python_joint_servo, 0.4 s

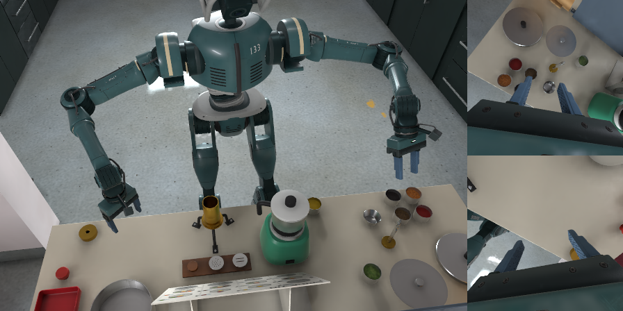R joints 55 73 -68 96 -100 78 -19, 422 -430 107, 0 1 -100, 65 -76 -1, 88. L joints 65 76 -62 98 -109 70 39, 523 448 239, 47 6 -88, 26 -96 7, 52. Torso joints 418. Base. Camera 1149 -191 1107, -68 11 -73, 19 98 -2
right.servo_j([0.956, 1.281, -1.194, 1.669, -1.752, 1.366, -0.339])
right.gripper.move(0.088)
left.servo_j([1.138, 1.318, -1.089, 1.715, -1.907, 1.219, 0.685])
left.gripper.move(0.052)
torso.move(0.418)
base.move(0.000, 0.000, 0.000)

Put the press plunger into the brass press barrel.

right.servo_j([0.883, 1.357, -1.216, 1.468, -1.668, 1.237, -1.443])
left.servo_j([1.158, 1.018, -1.158, 1.467, -2.075, 1.250, 0.727])
